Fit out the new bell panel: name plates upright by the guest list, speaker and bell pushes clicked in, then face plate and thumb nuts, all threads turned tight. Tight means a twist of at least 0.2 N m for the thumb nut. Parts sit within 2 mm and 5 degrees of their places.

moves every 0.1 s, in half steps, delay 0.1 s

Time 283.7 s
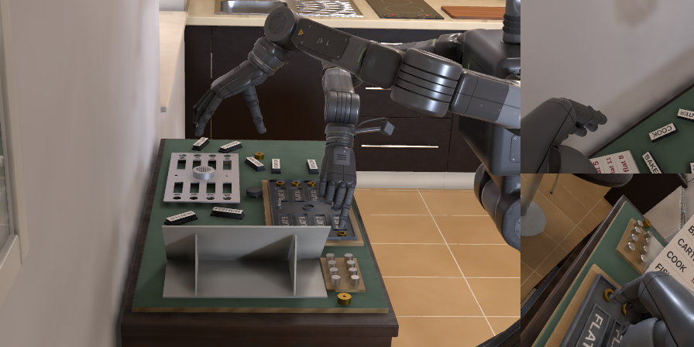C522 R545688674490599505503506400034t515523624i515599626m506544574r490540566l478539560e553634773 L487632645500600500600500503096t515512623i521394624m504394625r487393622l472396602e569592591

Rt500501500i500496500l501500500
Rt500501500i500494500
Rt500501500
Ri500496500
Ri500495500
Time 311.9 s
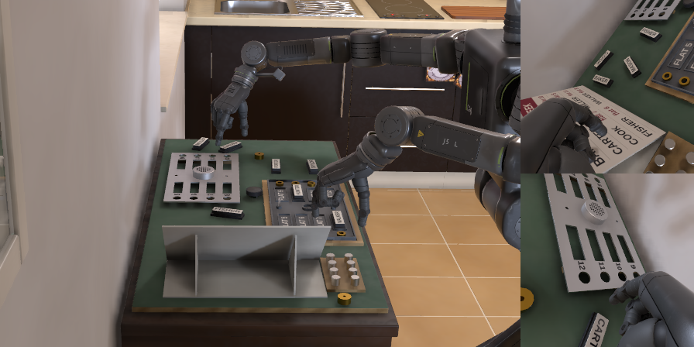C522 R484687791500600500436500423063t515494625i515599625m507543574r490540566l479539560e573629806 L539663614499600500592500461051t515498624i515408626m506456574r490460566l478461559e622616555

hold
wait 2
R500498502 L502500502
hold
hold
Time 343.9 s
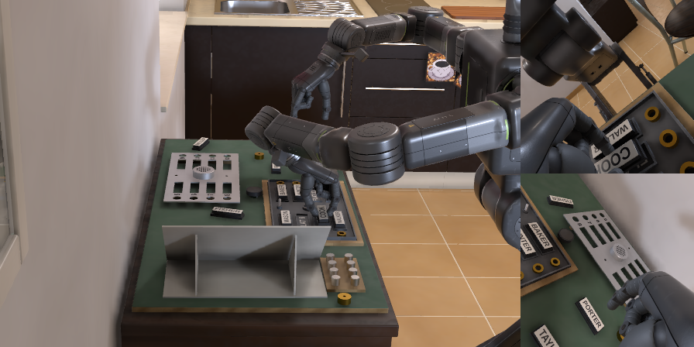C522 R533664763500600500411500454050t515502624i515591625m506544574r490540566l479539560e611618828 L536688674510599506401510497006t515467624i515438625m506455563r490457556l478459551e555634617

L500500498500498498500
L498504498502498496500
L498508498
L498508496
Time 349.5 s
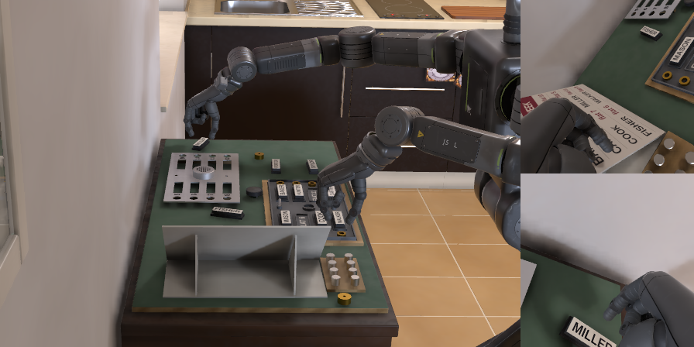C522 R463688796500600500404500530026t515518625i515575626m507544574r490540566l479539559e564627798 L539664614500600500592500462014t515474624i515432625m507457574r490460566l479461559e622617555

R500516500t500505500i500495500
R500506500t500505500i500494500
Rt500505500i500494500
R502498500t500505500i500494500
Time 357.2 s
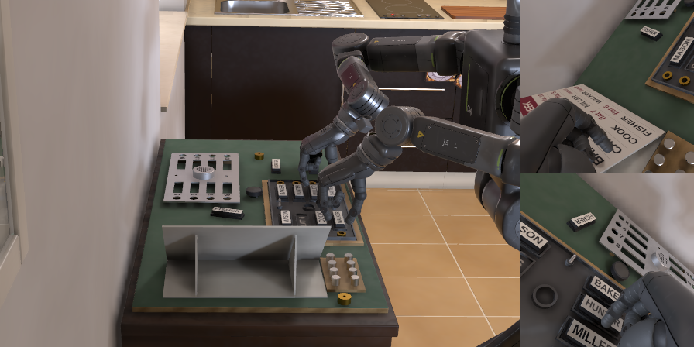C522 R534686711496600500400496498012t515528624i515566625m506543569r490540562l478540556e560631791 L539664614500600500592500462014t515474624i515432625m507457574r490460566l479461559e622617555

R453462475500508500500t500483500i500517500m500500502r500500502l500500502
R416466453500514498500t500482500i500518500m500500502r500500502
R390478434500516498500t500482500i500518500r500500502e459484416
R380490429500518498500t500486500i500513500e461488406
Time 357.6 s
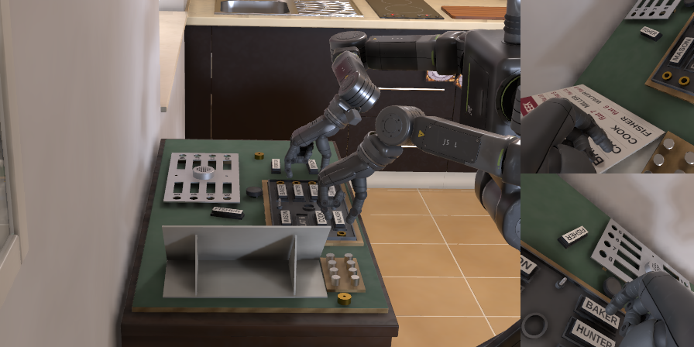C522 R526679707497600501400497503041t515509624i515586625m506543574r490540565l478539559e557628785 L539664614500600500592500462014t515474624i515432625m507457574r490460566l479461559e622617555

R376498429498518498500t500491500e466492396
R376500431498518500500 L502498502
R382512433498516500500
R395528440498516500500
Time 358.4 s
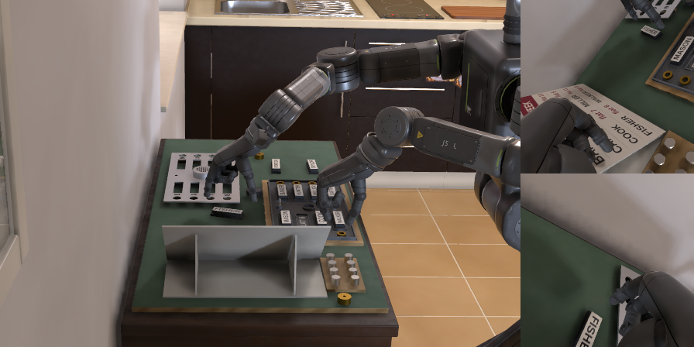C522 R486685684501600501403501523062t515494624i515599625m506543574r490540566l478539560e548630749 L539664614500600500592500462014t515474624i515432625m507457574r490460566l479461559e622617555

R502508502
hold
hold
hold
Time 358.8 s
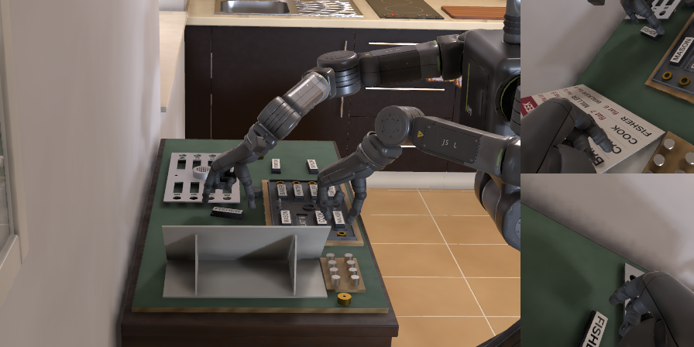C522 R485688684500600500403500523062t515494624i515599625m506543574r490540566l478539560e548632748 L539664614500600500592500462014t515474624i515432625m507457574r490460566l479461559e622617555

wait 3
R502496502
hold
hold
R502512502498502500500t500505500i500495500
R502524502e502508494
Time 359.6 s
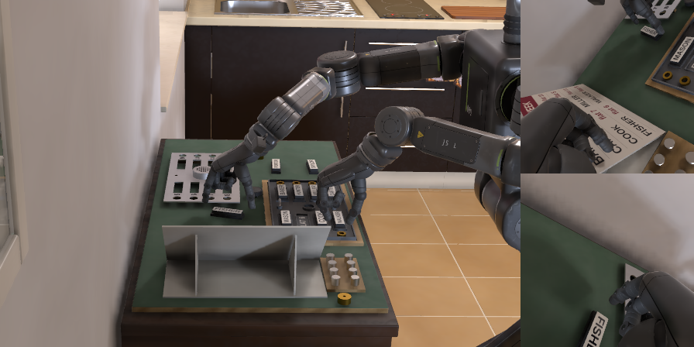C522 R485688684500600500403500523062t515494624i515599625m506543574r490540566l478539560e548632748 L539664614500600500592500462014t515474624i515432625m507457574r490460566l479461559e622617555

R502528502i500496500e502508494
R500516502t500504500i500496500
Rt500504500i500496500
Rt500504500i500496500
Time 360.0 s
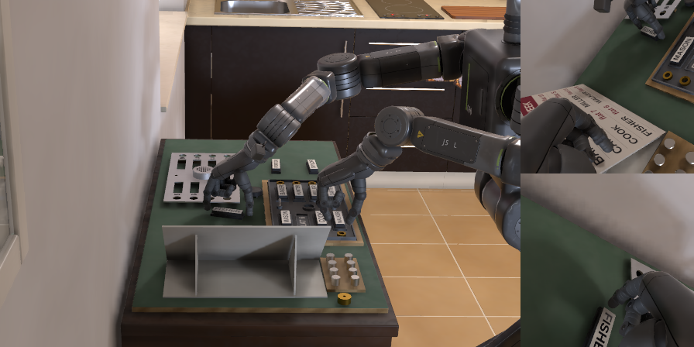C522 R485692684500600500403500524055t515499625i515594626m506543574r490540566l478539560e549633748 L539664614500600500592500462014t515474624i515432625m507457574r490460566l479461559e622617555

Rt500504500i500496500
Rt500504500i500496500
R502498502t500504500i500496500
Rt500504500i500496500
Rt500504500i500496500
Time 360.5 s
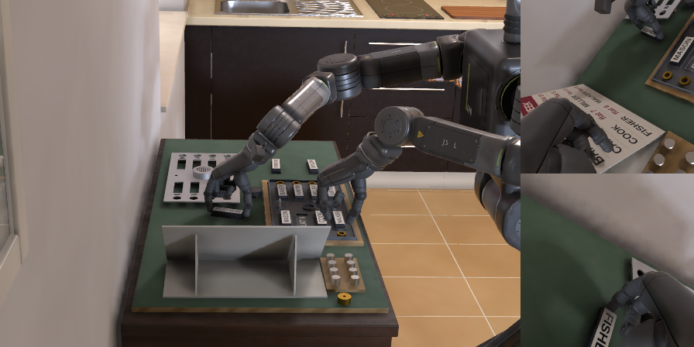C522 R485693684500600500403500524043t515507625i515586625m506543574r490540566l478539560e549633748 L539664614500600500592500462014t515474624i515432625m507457574r490460566l479461559e622617555

Rt500499500i500499500
Rt500504500i500496500m500500499r500500499l501500499
R502496502500498500500t500507500i500493500m500500497r500500497l501500497
R504484502500492500500
R508470500502480500500t500508500i501491500m500500497r500500497
R522452497502452498500t500510500i501490500m500500497r500500497l500500497
R542446492504426498500t501511500i501489500m500500497
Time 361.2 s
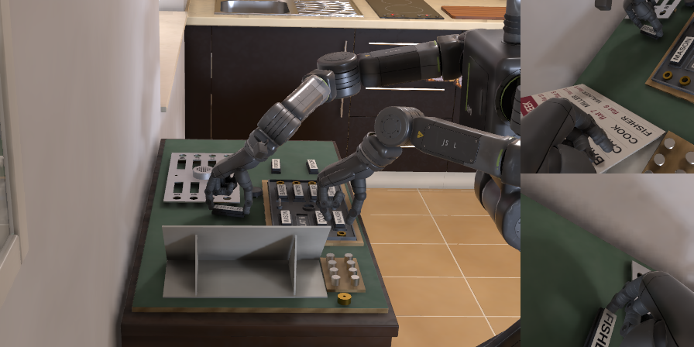C522 R486690684500600500402500518042t515507624i515585625m506543571r490540563l479539557e548632750 L539664614500600500592500462014t515474624i515432625m507457574r490460566l479461559e622617555

R567454488504410498500t501512499i501489499m500500497r500500497e502472574
R583470483506402498500m500500497r500500497l501501498e504478566
R591486481506400498500e507486556
R593494479506398500500m500500497r500501498l500501498e508492544
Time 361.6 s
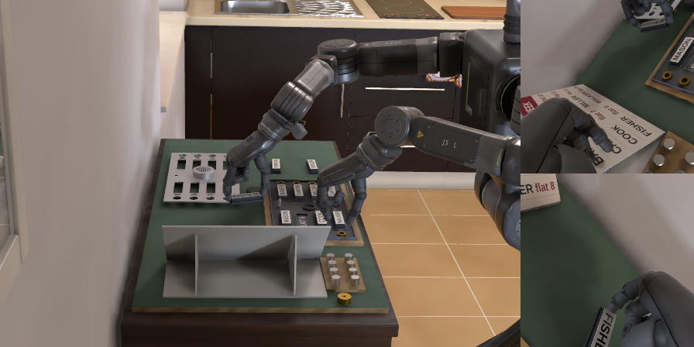C522 R497682682500600504407502463041t515508624i515584625m506544568r490540560l479539554e549627763 L539664614500600500592500462014t515474624i515432625m507457574r490460566l479461559e622617555

R593498479504400502500
R593502481504400502500
R591510481504402502500m500501498r499501499l500501499
R583518485504408502500
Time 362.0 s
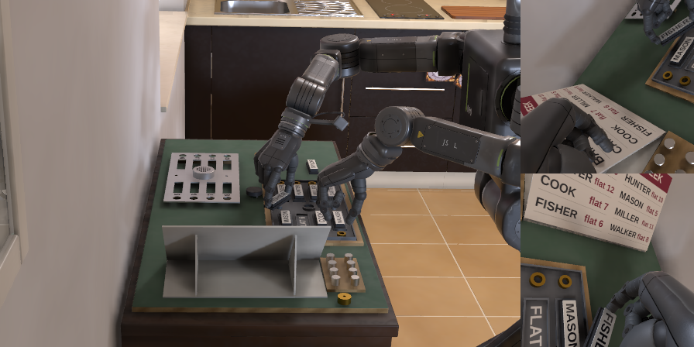C522 R515681677495600507451503413041t515508624i515584625m506544565r490540558l479540552e551626770 L539664614500600500592500462014t515474624i515432625m507457574r490460566l479461559e622617555

R559522487502428502500
R534522494500452502500m500501499r500501499l500501499
R514520499500476500500
R504514502
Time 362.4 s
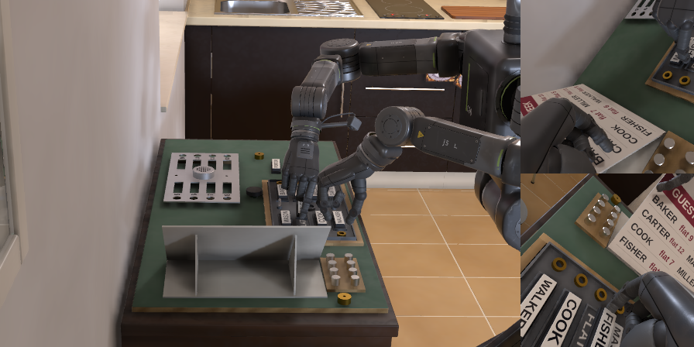C522 R526685674489599505499505400042t515508624i515584625m506545563r490541557l478541552e551630770 L539664614500600500592500462014t515474624i515432625m507457574r490460566l479461559e622617555

R500508502r500502499
R502502502
hold
hold
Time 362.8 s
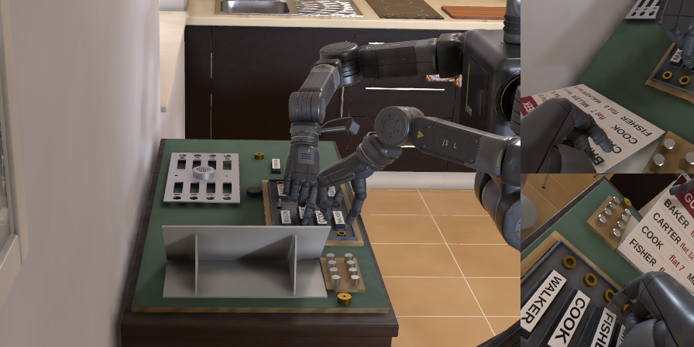C522 R527688674490599504503505400042t515508624i515584625m506545563r490543556l478542551e551631770 L539664614500600500592500462014t515474624i515432625m507457574r490460566l479461559e622617555

R500500502
R500504502500500502500
R500508500e498496496
R502508500500502502500
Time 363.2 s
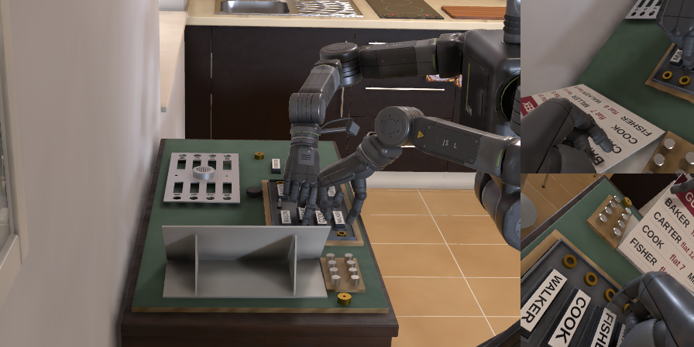C522 R527688674489599505503505400042t515508624i515584625m506545563r490543556l478542551e551632770 L539664614500600500592500462014t515474624i515432625m507457574r490460566l479461559e622617555

R502504498
R508502496
R508500496498498498500
R504502500495498490500
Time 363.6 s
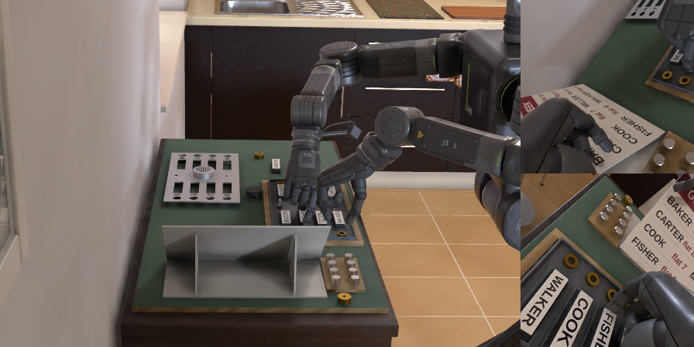C522 R527690673489599505502505400042t515508624i515584625m506545563r490543556l478542551e551631769 L539664614500600500592500462014t515474624i515432625m507457574r490460566l479461559e622617555

R498504502493500486500
R496504504493500484500
R498500504495500488500
R500498504
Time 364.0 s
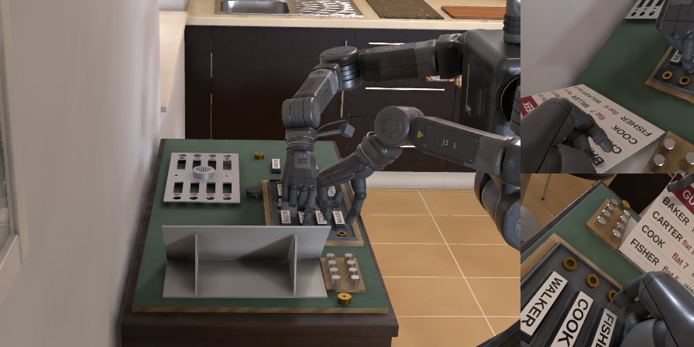C522 R527691673498600500503500400042t515507624i515584625m506545563r490543556l478542551e551634769 L539664614500600500592500462014t515474624i515432625m507457574r490460566l479461559e622617555

hold
hold
Rt500507500i500494500
Rt500501500i500499500
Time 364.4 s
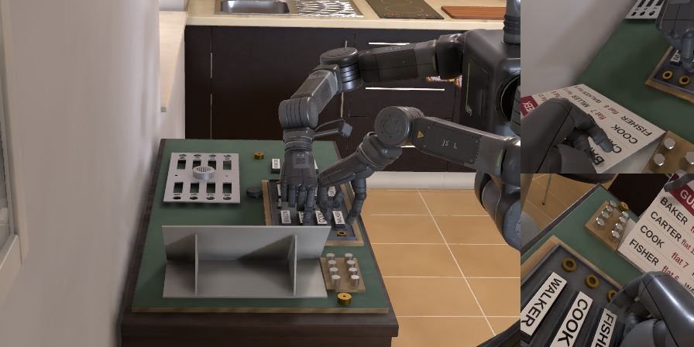C522 R527690673499600499503499400042t515507624i515584625m506545563r490543556l478542551e552635770 L539664614500600500592500462014t515474624i515432625m507457574r490460566l479461559e622617555

Rt500499500i500501500
Rt500498500i500501500
Rt500498500i500502500
Rt500497500i500502500
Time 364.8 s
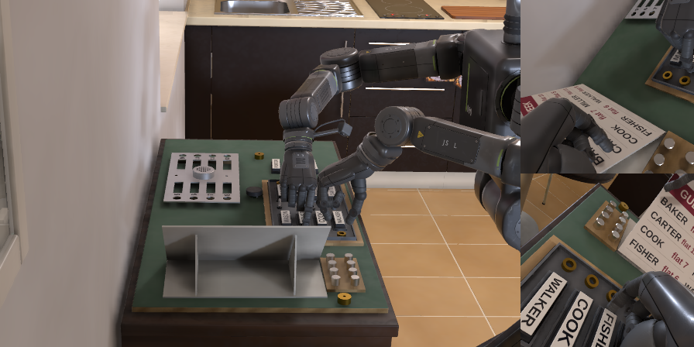C522 R527690673499600499503499400045t515506624i515586625m506545563r490543556l478542551e552635770 L539664614500600500592500462014t515474624i515432625m507457574r490460566l479461559e622617555

Rt500496500i500504500
Rt500498500i500504500m500499505r500499502l500500502
Rm500499506r500498506l501498505
Rt500501500m500500506r500498504l501497505
R500496502m500500506r500498506l501498505
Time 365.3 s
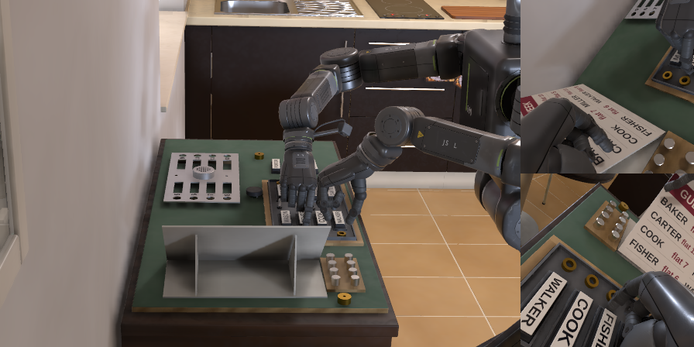C522 R527690673499600499503500400050t515502624i515590625m506544567r490542558l478542553e552635770 L539664614500600500592500462014t515474624i515432625m507457574r490460566l479461559e622617555

R500490502m500499505r500499505l500500503
R502480502m500499504r500499505l500500503
R502472502r500500502
R502472502m500500501r500500501
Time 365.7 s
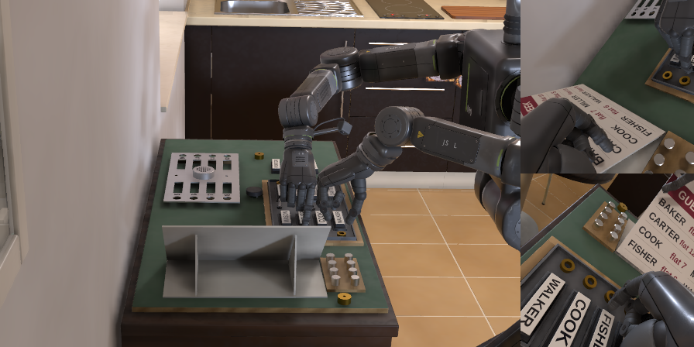C522 R526689673499600499503499400049t514503624i515590625m506544573r490540565l478540558e552634770 L539664614500600500592500462014t515474624i515432625m507457574r490460566l479461559e622617555

R502482502
hold
hold
R500484502t500503500i500497500
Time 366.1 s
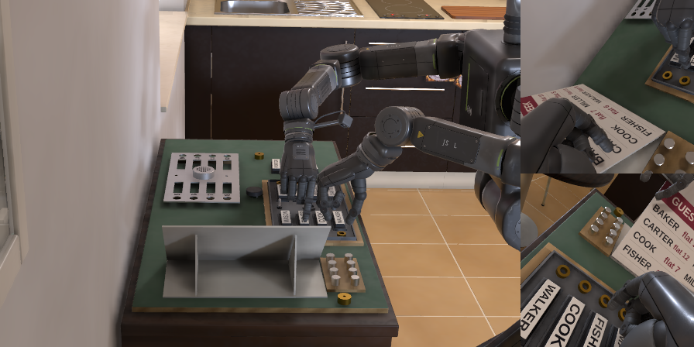C522 R527686673499600499503500400049t514503624i515590625m506544574r490540566l478539559e551632770 L539664614500600500592500462014t515474624i515432625m507457574r490460566l479461559e622617555

R495470510
R478460537t501508501i501492501m500500499r500500499l501500499
R456464568502498500500t500502500i500498500m500500501r500500501l500500501
R437474593t500505500i500495500m500500499r500500499l501500500e514488545
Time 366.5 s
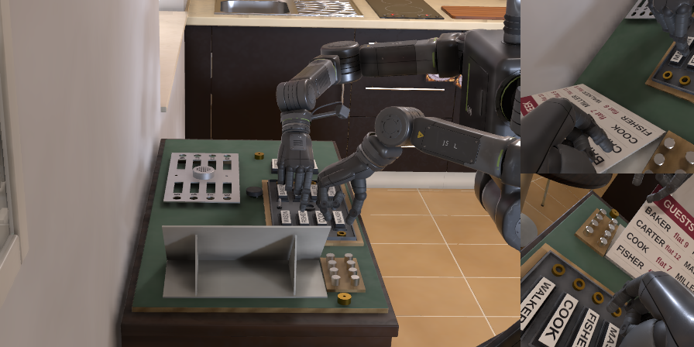C522 R524680677499600500503500400041t515508625i515585626m506544573r490540565l479539559e552631772 L539664614500600500592500462014t515474624i515432625m507457574r490460566l479461559e622617555

R428488604500496498500t500499500i500501500m500500501r500500501l500500501e514494543
R424496608e514502537
R426504606500496498500e512506529
R432516598e509508519
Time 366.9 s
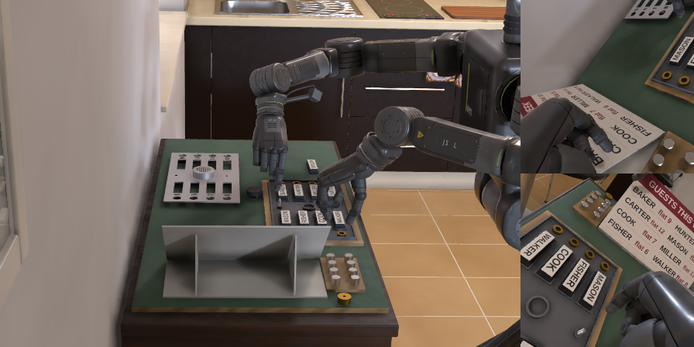C522 R510678698500600500505500400041t515509625i515585626m506544574r490540566l479539559e555630780 L539664614500600500592500462014t515474624i515432625m507457574r490460566l479461559e622617555

R443532585
R463536556502498500500
R482534529
R498526508
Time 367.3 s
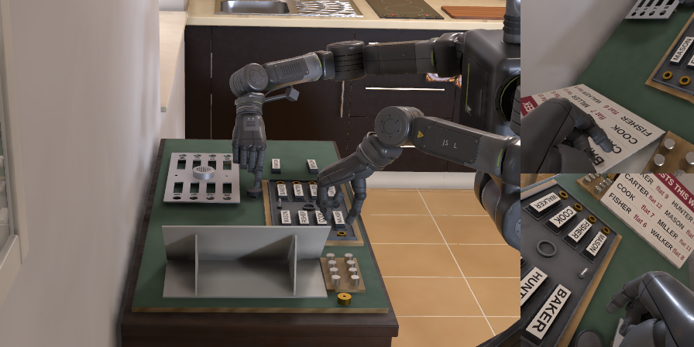C522 R500684712501600500506500400041t515508625i515585626m506544574r490540566l479539560e556632783 L539664614500600500592500462014t515474624i515432625m507457574r490460566l479461559e622617555

R500516504500500502500
hold
R502502502
hold
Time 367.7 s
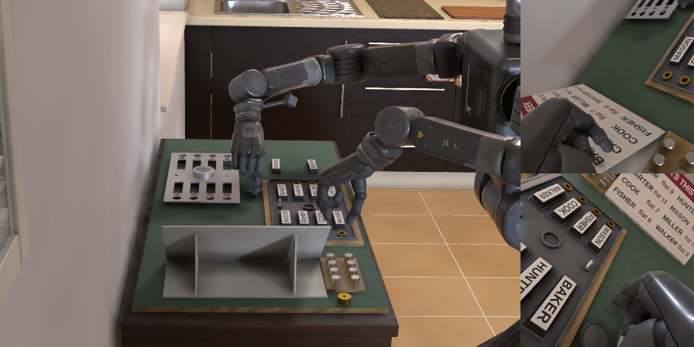C522 R500687713500600500507500400041t515508625i515585626m506544574r490540566l479539560e556634782 L539664614500600500592500462014t515474624i515432625m507457574r490460566l479461559e622617555

hold
hold
R502510502t500504500i500497500
R502522502
R502524502i500496500
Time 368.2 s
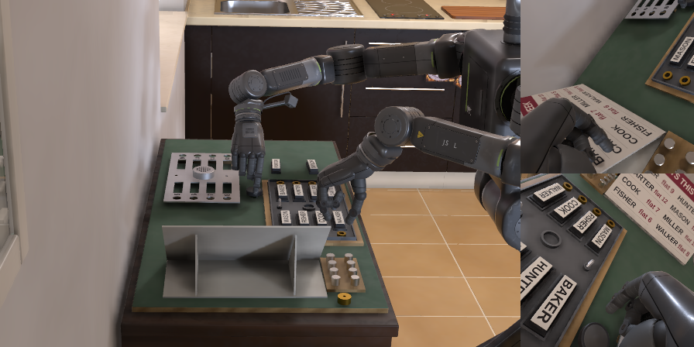C522 R500688713500600500507500400041t515509625i515585626m506544574r490540566l479539560e556635782 L539664614500600500592500462014t515474624i515432625m507457574r490460566l479461559e622617555

R502514502t500503500i500496500
R502506502t500503500i500496500
Rt500503500i500495500
Rt500504500i500495500
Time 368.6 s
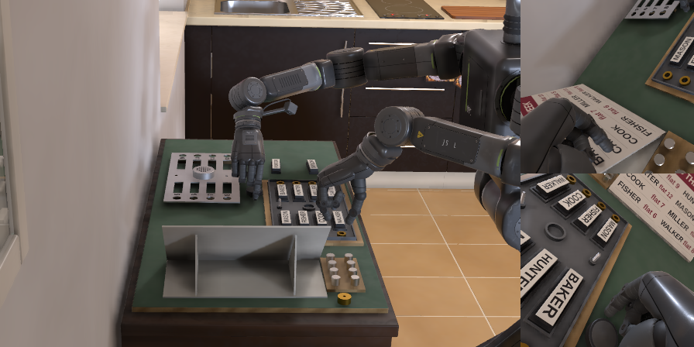C522 R500692713500600500507500400034t515513625i515580626m506544574r490540566l479539560e557637782 L539664614500600500592500462014t515474624i515432625m507457574r490460566l479461559e622617555

Rt500504500i500494500
Rt500504500i500494500
Rt500504500i500494500
Rt500504500i500493500
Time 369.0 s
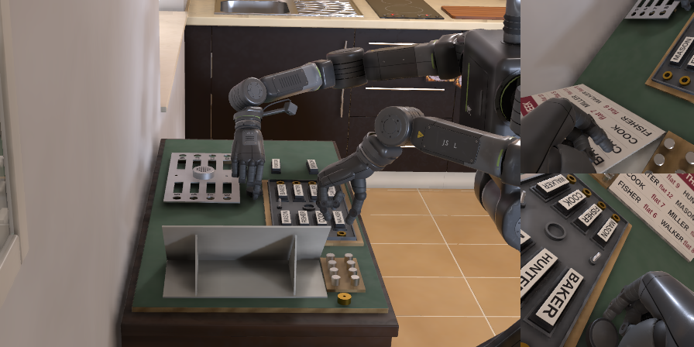C522 R500692713500600500507500400026t515517625i515573626m506544574r490540566l479539560e557637782 L539664614500600500592500462014t515474624i515432625m507457574r490460566l479461559e622617555

Rt500505500i500493500
Rt500501500i500498500
R502496502t501507499i501492498m500500499r500500499l500500499
R502482502t501514497i502486496m500500497r500500497l500500497
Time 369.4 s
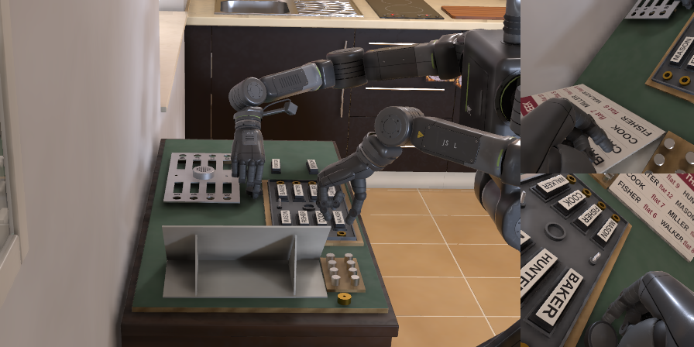C522 R500692713500600500507500400022t515520625i515569626m506544574r490540566l479539560e557637782 L539664614500600500592500462014t515474624i515432625m507457574r490460566l479461559e622617555

R508466498t501519495i502482494l501500497
R533448482m500500497r500500497e505474520
R564444464500502500500t501519496i502482495m500500497r500500497l501501498e506470528
R593456445m500500497l501500498e510474531
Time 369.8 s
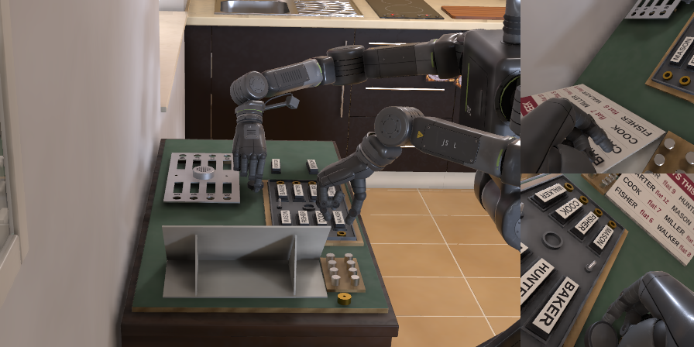C522 R502687711500600500507500400020t515521624i515567625m507544571r490540563l479539557e557634783 L539664614500600500592500462014t515474624i515432625m507457574r490460566l479461559e622617555

R608482438500502500500m500500497r500500497l500500498
R610500434498502498500m500500497r500500497l500500498
R600510439498504498500
R573518456m500500497r500501497l500501498
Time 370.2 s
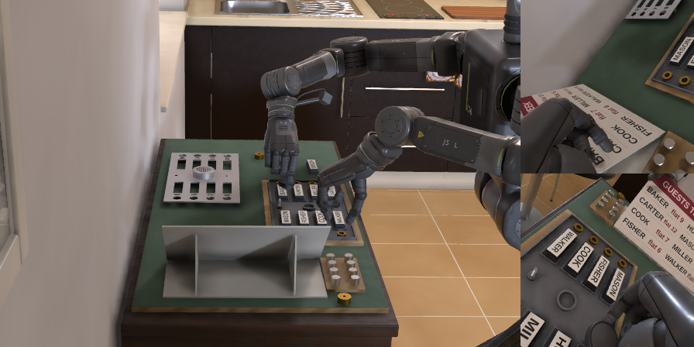C522 R521682699500600500505501400020t515521624i515568626m507544568r490540560l479540554e558631788 L539664614500600500592500462014t515474624i515432625m507457574r490460566l479461559e622617555

R543522476
R516520493m500500497l500501498
R506514500
Rm500501498r499501499l500501499
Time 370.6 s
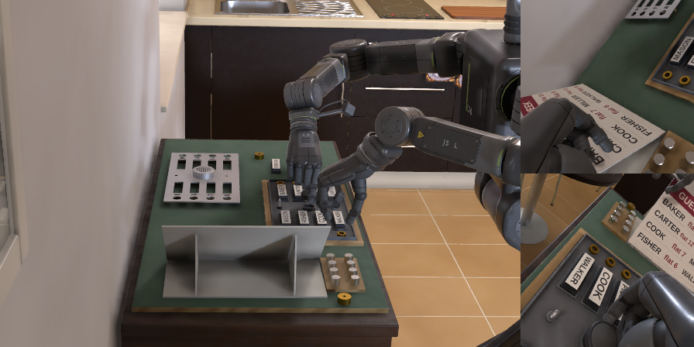C522 R531686693500600500504500400020t515521624i515568626m507544565r491541557l479541552e559633787 L539664614500600500592500462014t515474624i515432625m507457574r490460566l479461559e622617555

R502502502
hold
Rr500502499
R500498502
R500500500
R500504498500500502500
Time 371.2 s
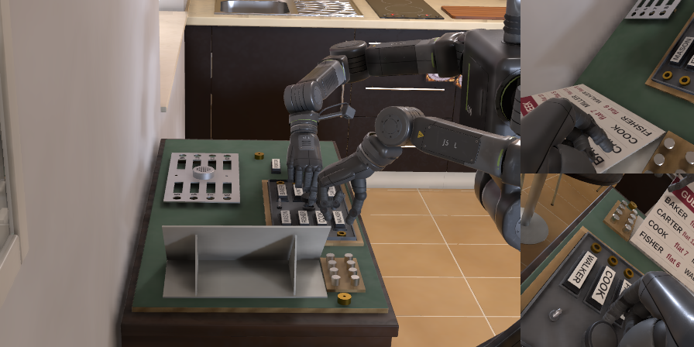C522 R531687692500600500504500400020t515521624i515568626m507545563r490543556l478542551e559634787 L539664614500600500592500462014t515474624i515432625m507457574r490460566l479461559e622617555

R502506498
R502508500e498496498
R502508502
R500506502
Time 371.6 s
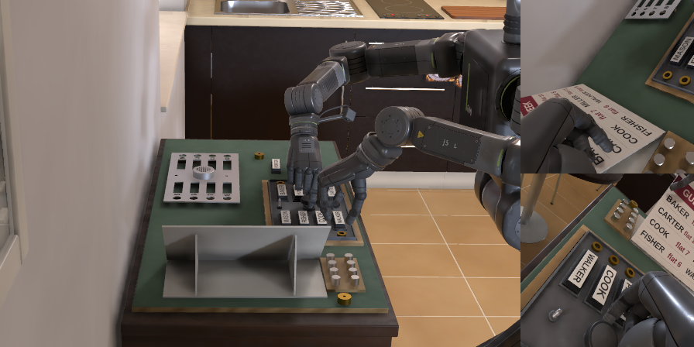C522 R531689692500600500504500400020t515521624i515568626m507545563r490543556l478542551e558634786 L539664614500600500592500462014t515474624i515432625m507457574r490460566l479461559e622617555

R502504502
R502502502
hold
hold
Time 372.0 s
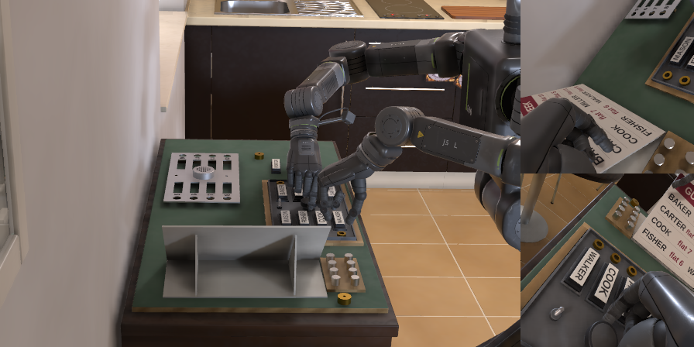C522 R531690692500600500504500400020t515521624i515568626m507545563r490543556l478542551e558634786 L539664614500600500592500462014t515474624i515432625m507457574r490460566l479461559e622617555

hold
Rt500509499i501490498
Rt501500500i500499500
Rt500499500i500501500
Rt500499500i500502500
Rt500498500i500502500
Rt500498500i500502500
Rt500492500i500509500m500499504r500498504l501498502
Ri500511500m500499506r500499503l501497503
Rt500496500r500498507l500498505
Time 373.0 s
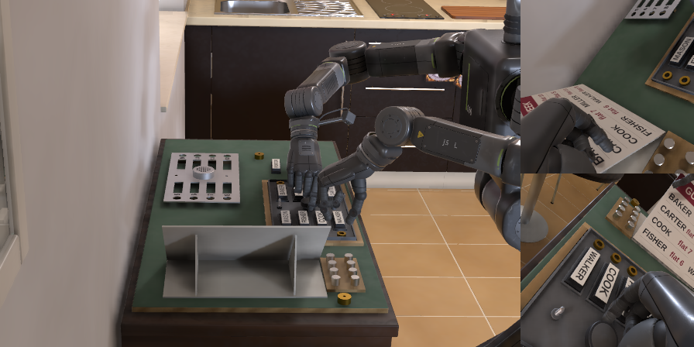C522 R531690692500600500504500400027t515517625i514573626m507545563r490543556l478541551e558634786 L539664614500600500592500462014t515474624i515432625m507457574r490460566l479461559e622617555

Ri500504500m499500506r500500504l500499504
Rm499500506r500500504
Rr500500502l501500502
R500490504m500500503r500500502
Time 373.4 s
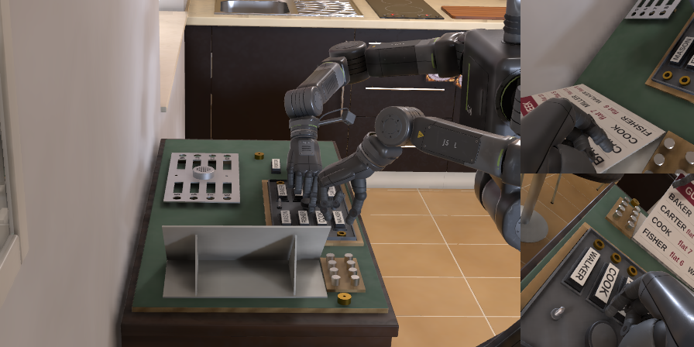C522 R531690692500600500504500400035t515512625i514581626m506544571r490541563l478539557e558634786 L539664614500600500592500462014t515474624i515432625m507457574r490460566l479461559e622617555

R499476510r500500502l500500502
R497468526l500500502
R495474552r500499501
R493492560r500499501
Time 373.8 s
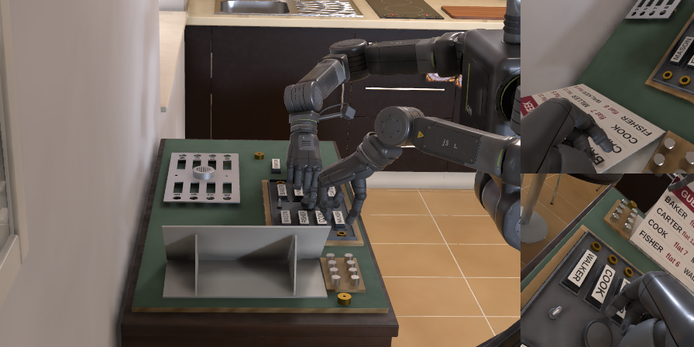C522 R530687694500600500504500400035t515512625i514581626m506544574r490541565l479539559e559633788 L539664614500600500592500462014t515474624i515432625m507457574r490460566l479461559e622617555

R495510546
R497526522
R497532510
R498534508i500499500
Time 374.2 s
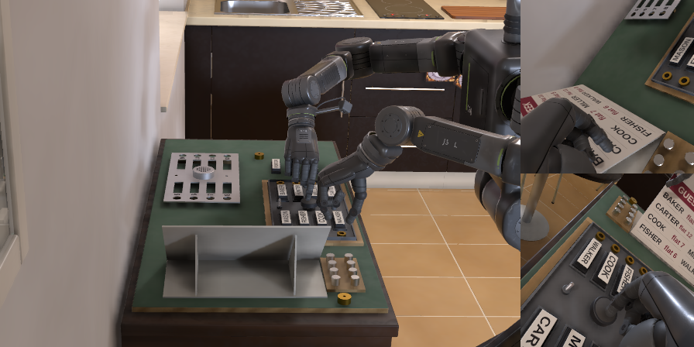C522 R529687702499600499504499400035t515512625i515582626m506544574r490540566l479539559e563633794 L539664614500600500592500462014t515474624i515432625m507457574r490460566l479461559e622617555

Ri501498500
Ri501498500
hold
Ri501497500
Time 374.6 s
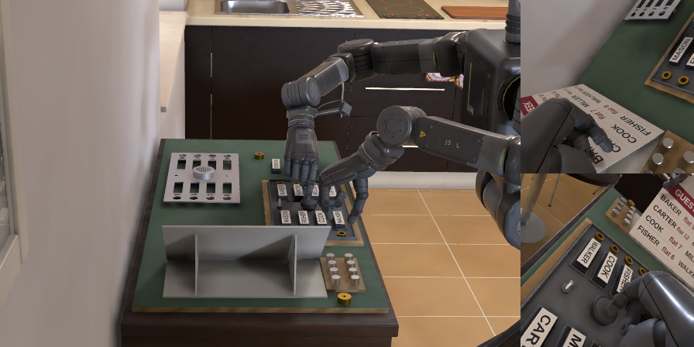C522 R529687702499600496504496400036t515512625i515582625m506544574r490540566l479539559e564635795 L540664614500600500592500462014t515474624i515432625m507457574r490460566l479461559e622617555

R502526506 L498500504500502500500t500504501i499497500
R502508504 L503506514500506500500t500507501i499494500
R504486502 L510514529500514500500
R502470502508504498500i500496501e492472498 L523530553500528500500t500504500i500497500
